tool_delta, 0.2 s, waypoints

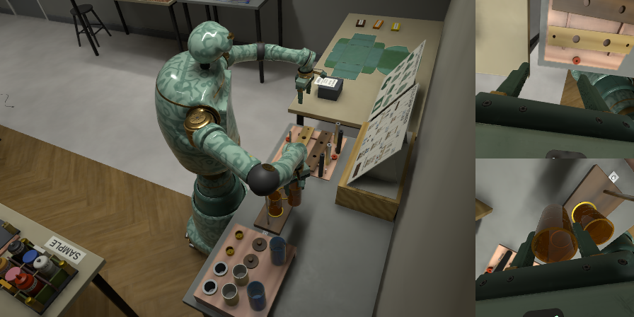R 110 1077 845, 1 100 0, -93 0 -38, 58. L 218 997 1357, 0 100 1, -54 1 -84, 80. Base. Camera 1234, -8 72 69, 99 11 0

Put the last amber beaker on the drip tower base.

R447499502500500489494 B500500500
